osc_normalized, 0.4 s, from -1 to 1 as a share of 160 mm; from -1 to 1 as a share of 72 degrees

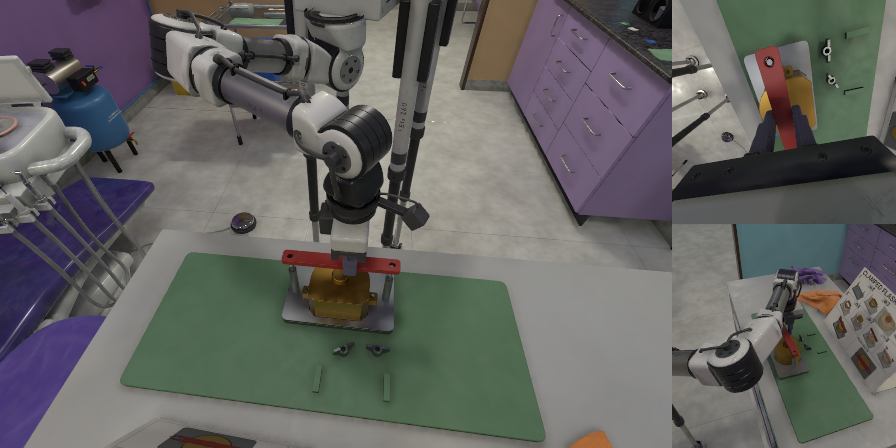R 672 223 134, -1 0 -100, 95 30 -1, 24. Base. Camera 965 336 565, -61 -29 -74, -41 91 -1

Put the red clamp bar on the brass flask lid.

[0.000, 0.000, -0.064, 0.000, 0.000, 0.000, 0.73, 0.000, 0.000, 0.000]
